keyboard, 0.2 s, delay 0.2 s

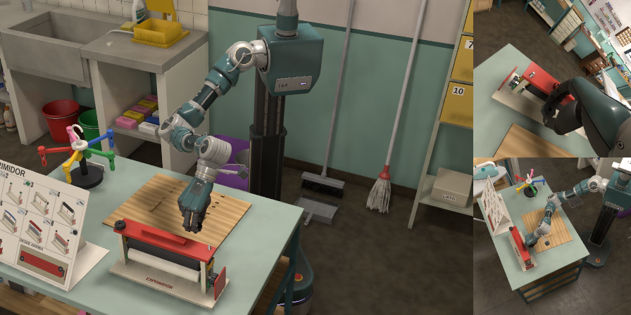R -97 998 1152, -9 100 3, -46 -2 -89, 22, tips 15 28 124, 23 66 125, 6 65 125, -10 43 56, -22 42 51. Base. Camera 1171, 1 55 83, 100 -2 0

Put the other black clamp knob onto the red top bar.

> d14 r14 s28 q8 l1 x15
